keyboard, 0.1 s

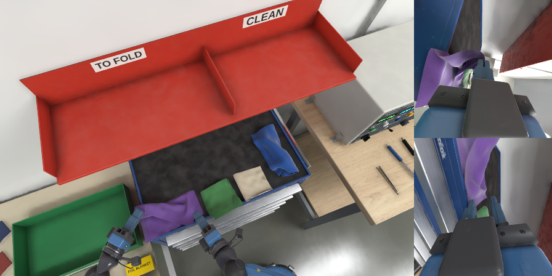R -51 948 140, -54 35 77, -20 -94 28, 34. L -261 897 149, 43 13 89, 6 -99 12, 2. Base. Camera 991, -2 90 44, 100 2 0

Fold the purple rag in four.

R> s1 L> d1 f1 s2 x2
